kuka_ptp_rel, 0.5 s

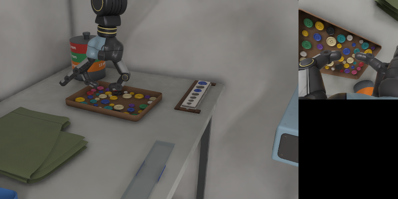R joints -20 36 -21 104 26 39 -43, 740 66 70, 9 7 -99, 89 44 11, 33, tips 0 -29 158, 30 124 157, 0 27 160, -30 122 159. Torso joints 436. Base. Camera 107 836 479, 46 -78 -42, -86 -51 0

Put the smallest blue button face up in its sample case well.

PTP_REL {A1 -1.67, A2 3.61, A3 -0.55, A4 -4.79, A5 -2.41, A6 2.90, A7 3.30}
GRIP(33.0)
SET_torso({t1 -0.9})
